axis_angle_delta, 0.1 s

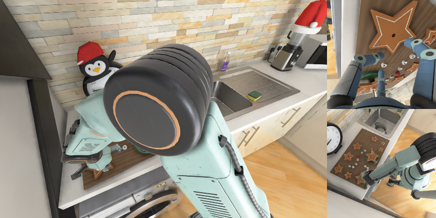R 415 248 963, 30 -12 -95, 93 -17 32, 66, tips 0 -1 143, 53 31 147, -52 30 147. Base. Camera 45 169 1539, 64 -36 -68, -49 -87 0

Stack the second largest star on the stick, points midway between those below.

position: -0.4 1.4 -0.3; rotation: 0.16 0.03 0.99 9.5; gripper: 6.6; index: 0.0 0.0 0.0; middle: 0.0 0.0 0.0
base: 0.0 0.0 0.0
